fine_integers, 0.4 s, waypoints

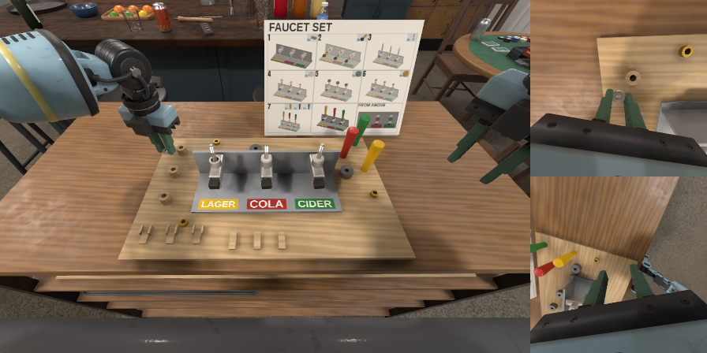R 406 -324 194, 0 0 -100, -86 -50 0, 40. L 587 257 58, 1 0 -100, -25 -97 -1, 21. Base. Head 0 51. Camera 185 0 437, 63 0 -78, 0 -100 0
40559,-32417,19408,27214,-15656,76,3996,58745,25723,5763,-31099,4016,-111,2096,0,0,0,-10,8907

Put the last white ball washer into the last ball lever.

40561,-32435,19399,27217,-15656,79,3996,52911,16282,16328,-31241,4006,-1761,38,3,0,0,-13,8905
